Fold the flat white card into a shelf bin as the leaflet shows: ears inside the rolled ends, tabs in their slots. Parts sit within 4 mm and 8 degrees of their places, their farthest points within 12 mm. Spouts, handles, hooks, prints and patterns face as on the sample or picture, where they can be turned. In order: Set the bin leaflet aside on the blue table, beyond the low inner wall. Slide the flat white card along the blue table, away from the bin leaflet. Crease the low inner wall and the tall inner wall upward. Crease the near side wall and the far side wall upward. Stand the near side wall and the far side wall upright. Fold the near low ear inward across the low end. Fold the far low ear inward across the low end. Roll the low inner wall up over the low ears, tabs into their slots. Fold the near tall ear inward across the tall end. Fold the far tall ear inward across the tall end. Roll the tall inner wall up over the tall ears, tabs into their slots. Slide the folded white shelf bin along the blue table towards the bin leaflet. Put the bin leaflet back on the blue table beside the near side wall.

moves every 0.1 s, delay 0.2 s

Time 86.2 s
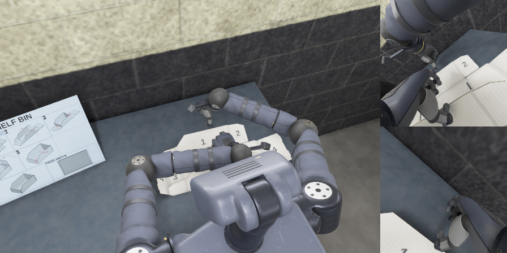C553 R507757454505599487463514592030t516516607i516578608m506544574r490540566l479539560e585710402 L527750405497599512525513404032t515486607i516421607m506456575r490460566l478461560e454710364

R498482507 L508503468495515500500
R501475501498500499500 L506496465492514500500
R503471494493500497500 L504488469492510500500e494492502
R503474491491500497500 L501487474492507500500t499499499e496487504
R502485494494500498500 L500487477491506500500t499498499e497490503
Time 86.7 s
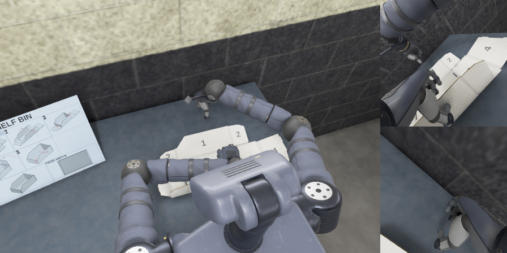C553 R505750458506599484463517591030t516516607i516578608m506544574r490540566l479539560e581706404 L531750391500600506500506400033t517487608i516421607m506456575r490460566l478461560e450711363

L500486476490506501500e498487504
L499481471487507501500e498473507
L499480472487506502500e497465509
L499488483492503501500e499478505
hold
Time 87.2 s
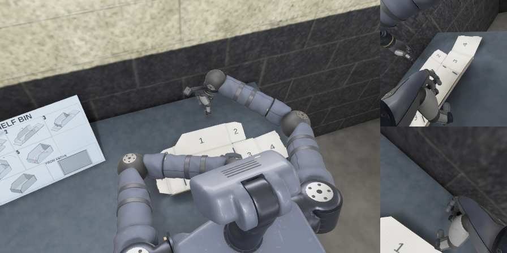C553 R506744456509597477463524590030t516516607i516578608m506544574r490540566l479539560e580703405 L531742376499599487488487402030t516484607i516421607m506456575r490460566l478461560e449699366

hold
hold
hold
hold
Rt500497503i499505502m500501503
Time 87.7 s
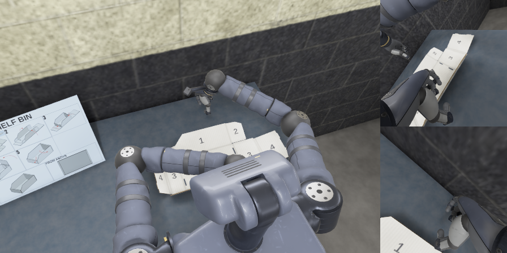C553 R506745456509597477463524590030t516516607i516578608m506544574r490540566l479539560e580703405 L531740373498599483487483402030t516484607i516421607m506456575r490460566l478461560e449698366

Rt501486510i500520505m499508519r500500508l500499503
Rt501471511i502535504m497538538r498517536l500503523
Rt500459501i504541497m496568533r494556547l495532544
Rt497462489i505528494m498574512r496583528l490573530
Ri504515495m502547497r500566504l490580499
Rt499492492i502506498m502521494l496549483
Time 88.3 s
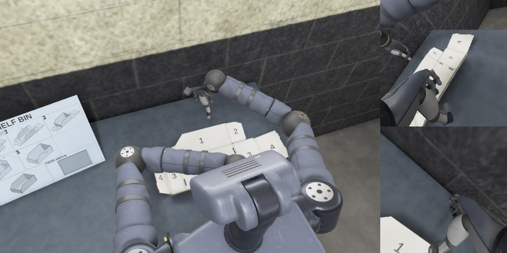C553 R506745456509597477463524590096t516472614i519624609m502608615r485592616l473571606e580703405 L531740373498599483487483402030t516484607i516421607m506456575r490460566l478461560e449698366

Rm501508497r502515492l501515488
Rl501507492
Rl500505494 Lt508495503i500494503m500500503
Rm500501499 Lt534479503i501476508m499497522r500501511l501501503
Lt549458493i503456503m497460549r498484541l498496524
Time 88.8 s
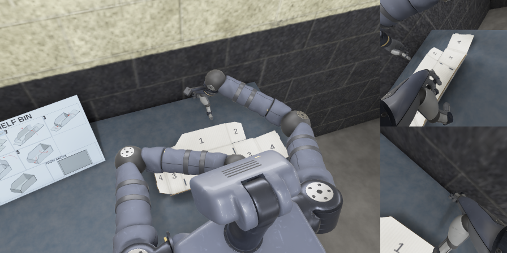C553 R506745456509597477463524590096t515464606i521630607m504630609r488630604l470624584e580703405 L531740373498599483487483402030t518484608i516420608m506456575r490460566l478461560e449698366

Lt543442477i508451491m498406534r493436551l490466543
Lt515438467i508462482m499401504r493402522l485428530
Lt491451472i507483489r495414488l484425501
Li504493493m501480486r499465485l488455485
Lt490490494i503500500r500492493
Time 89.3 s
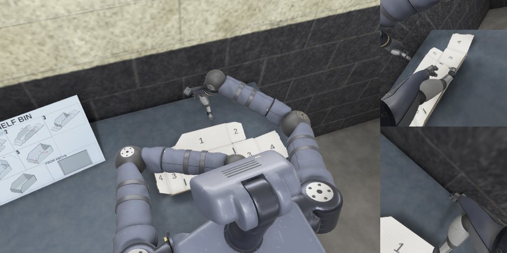C553 R506745456509597477463524590096t515464606i521630607m504631608r488631604l469625583e580703405 L531740373498599483487483402035t569407579i524360600m504355611r483369610l464397601e449698366

Lt494504508i502510509m500536518r501519512l499498498
Lt491513516i502518515m501589507r504564514l504532515
Lt483519518i502527519m501601463r507596480l513572501
Lt477516512i501521513m501566441r506576447l515575468
Lt483511504m500520456r503532443l507544453
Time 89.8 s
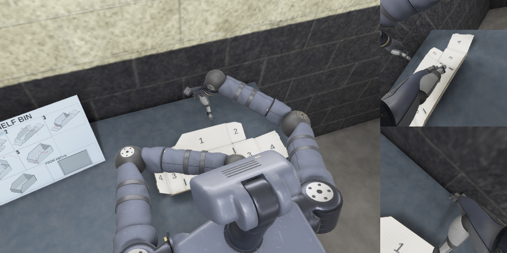C553 R506745456509597477463524590096t515464606i521630607m504631608r488631604l469625583e580703405 L531740373498599483487483402000t549410590i529377614m505441612r487431616l471419604e449698366

Lt491504500i500505502l506511468
Lt498503499m500500494l503499487
R500500499 L499499499t500503501m500499495l501499495
R504500494500501500500 L497493493r500500499e499491501
R509501488500502500500 L494486486e495476503
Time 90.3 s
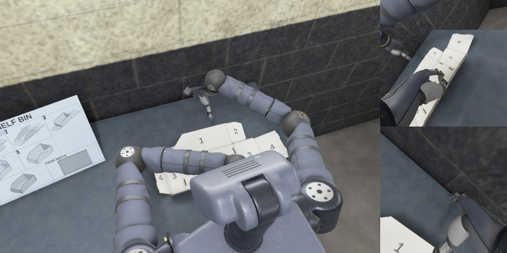C553 R506745456509597477463524590096t515464606i521630607m504631608r488631604l469625583e580703405 L531740373498599483487483402000t532420594i529390621m505461565r490463559l478463556e449698366

R512502484500503500500 L490488480500502500500m500499500e491469502
R512503483499503499500 L487495476500503500500e487474500
R511505484499503499500 L484500475500504500500
R510507484499503500500 L483501476499505500500
R510509485 L488509481499504500500
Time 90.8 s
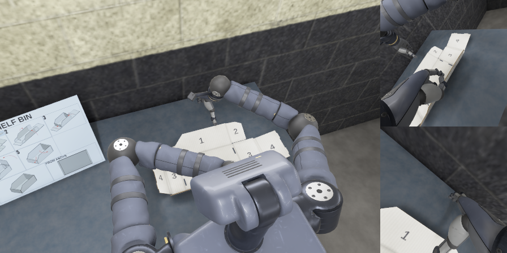C553 R512746448508597477468525591096t515464606i521630607m504631608r488631604l469625583e588705403 L526736363497599484483483403000t533422595i529390621m505460564r490463559l478463555e444687367

R510511485499502500500 L495518487500503501500
R508513486 L499525493
R506516488 L500528499
R503518491 L498528504
R502519493 L497527507e494522494
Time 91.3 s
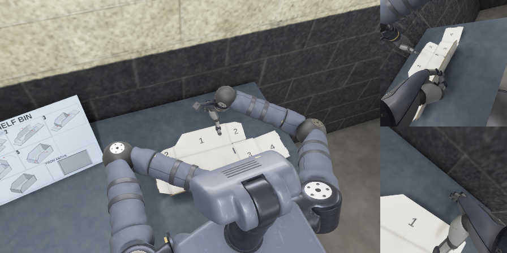C553 R516752441507597475470526592096t515464606i521630607m504631608r488631604l469625583e595709400 L522746357496599483479483404000t533422595i529390621m505459564r490463559l478463555e441692365

R501513496 L495520514e489514494
L493511521
R500501500 L492504524
R500500500 L493502523
R501497494 L494501520
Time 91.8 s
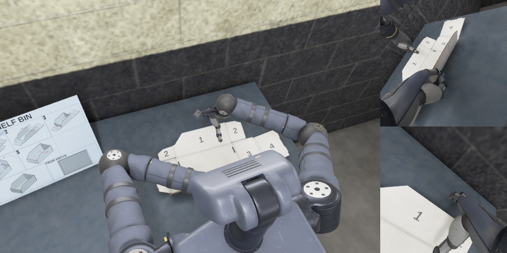C553 R517758439508597475470526592096t515464606i521630607m504631608r488631604l469625583e596712399 L519755365496598483479483404000t533422595i529390621m505459564r490463559l478463555e436697363

R504493488 L495499516
R505488486e508493500 L496499513
R503485488 L496500511
R500484489 L493500511
R497485487 L490500510
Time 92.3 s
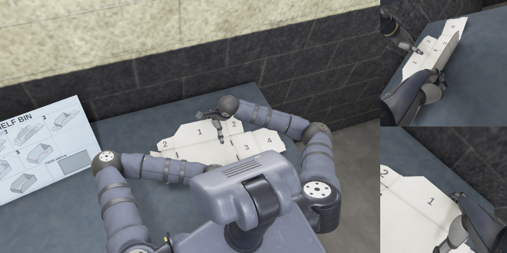C553 R518753434507597476470526592096t515464606i521630607m504631608r488631604l469625583e599710399 L517755374496598483479483404000t533422595i529390621m505459564r490463559l478463555e432696361

R495486485i500499500 L488500510
R495488484 L488500509
R496490483 L488499510i499499500
R497492482i500497502 L489500510
R497494482m500499501 L489500509
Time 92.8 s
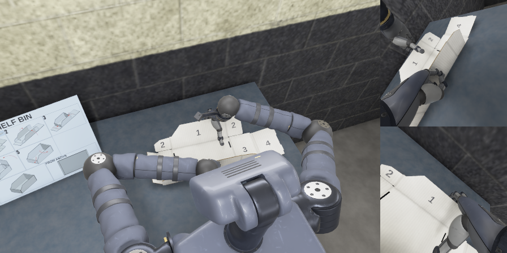C553 R517747427507597476470525592096t515464606i521632605m504631608r488631604l469625583e599708400 L511755379496599483478483404000t533422595i530393622m505459564r490463559l478463555e427695359

R497495481i500496503m500498501 L489500506i499495498
R497497480 L490500504i498494498e492495496
R497499481i501495504m501498501 L491500501
R498501486i501494504m501498501 L494500501500499500500i498492497
Ri501494505 Li499492497
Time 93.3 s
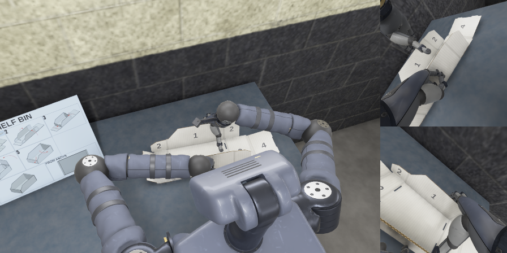C553 R515744417507597476471525592096t515464606i520632605m504631608r488631604l469625583e598708400 L506755381496598483478483404000t533422595i529395623m505459564r490463559l478463555e422694356

R500507500501500500500i501493505 Li499491497
R499512503505500501500 Li499490496
R500511502504499501500i501493505 Li499489496
R500507500501499500500i501493505 Li499489496
Rm500501500 Li500488495
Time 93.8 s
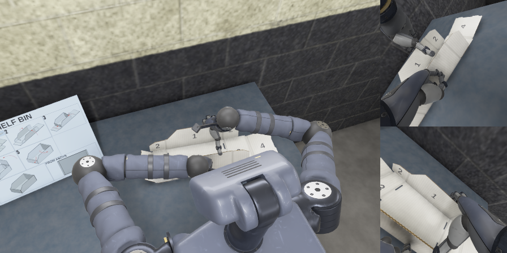C553 R514745417505598483470518594096t515464606i521631606m504630608r488631604l469625583e599710399 L505755381496598483478482404000t533422595i528394623m505459564r490463559l478463555e421694356

R500505499i501492506 Li500488495
hold
hold
Ri501491506
hold
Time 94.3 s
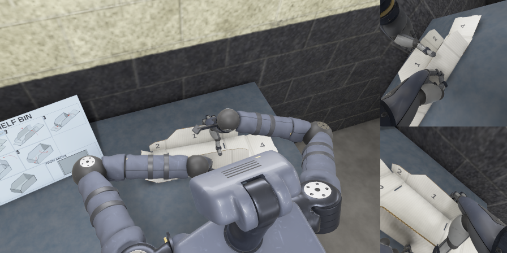C553 R514745418505599484470517594096t515464606i521631606m504631608r488631604l469625583e599710399 L505755381496598483479482404000t533422595i528390621m505459564r490463559l478463555e421694356

R500505498497500499500 L500503501501500500500i500491496
R500504498496500498500i502491506 L500506501502500500500
R501504498495500498500 L500509500502500499500i501491496
R501503497495500498500i502491507 L499511500502500499500
R502502495495500498500i502491507 L499512500502500500500
